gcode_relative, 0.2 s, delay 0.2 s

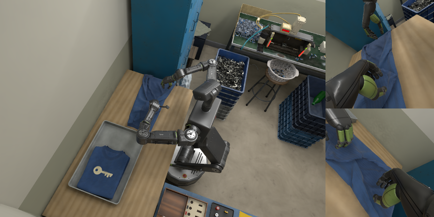R 413 -265 902, 0 0 -100, 95 31 0, 26, tips 15 26 124, 21 67 126, 4 68 126, -13 68 121, -28 70 109. L 406 -29 878, 1 0 -100, -41 91 0, 30, tips 15 -25 124, 21 -69 125, 4 -69 125, -13 -70 122, -28 -71 109. Base. Camera 50 928 2490, 16 -52 -84, -90 -42 9

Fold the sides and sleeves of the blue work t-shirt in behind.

T1 G91 G1 X0.3 Y0.0 Z0.1 A0.0 B0.0 C0.0 S26.0
T2 G91 G1 X0.5 Y0.8 Z0.0 A-0.3 B-0.2 C0.0 S29.4
